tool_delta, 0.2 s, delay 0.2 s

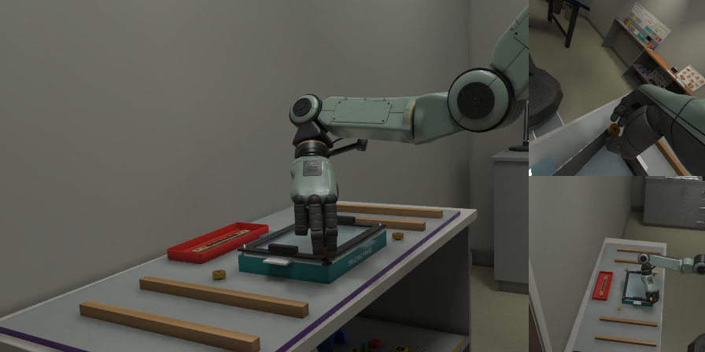R 92 290 1043, 0 100 0, -13 0 -99, 31, tips 19 31 148, 30 82 150, 8 81 150, -13 49 80. Base. Camera 370, -1 15 99, 100 6 0

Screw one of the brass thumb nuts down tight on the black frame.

R500500501500500502491t500504500i500494499m500495500r500500500 B500500500
